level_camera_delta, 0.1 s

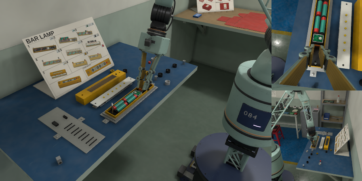R 37 584 878, -24 92 -32, -80 0 60, 18. Base. Camera 1408, 0 58 82, 100 0 0

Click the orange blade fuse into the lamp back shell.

R500501499501501500510 B500500500
